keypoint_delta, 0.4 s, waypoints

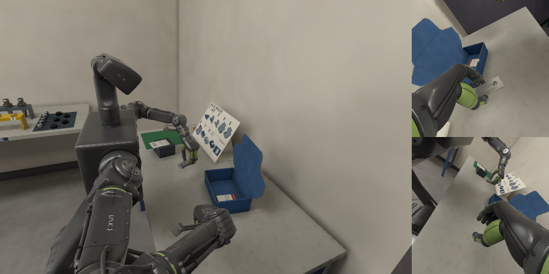R 11 603 502, -5 99 16, -21 -17 96, 31, tips 15 24 124, 21 70 125, 4 70 125, -12 70 122, -28 72 109. L -61 638 962, -5 99 -11, -74 3 67, 27, tips 15 -24 124, 24 -66 125, 6 -66 125, -10 -42 56, -22 -41 51. Base. Camera 1569, 2 45 89, 100 -5 0

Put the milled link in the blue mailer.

R500500500498499504500500495m500501500r500500501l500500499 L564490478510500500474500508t503483496i499509498m500508497r500500500l500499500 B500500500
